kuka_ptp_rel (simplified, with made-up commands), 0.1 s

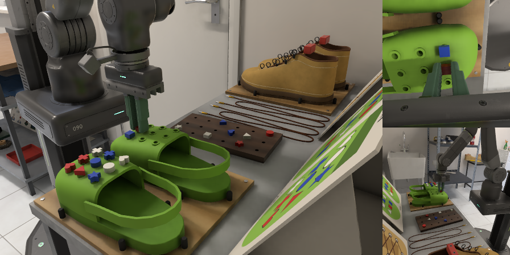R joints -3 31 109 0 40 -96, 436 -49 90, 0 0 -100, -99 -15 0, 14. Torso joints 418. Camera 926 -365 365, -65 61 -45, 70 72 -4

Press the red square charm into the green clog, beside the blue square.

GRIP(0.0)
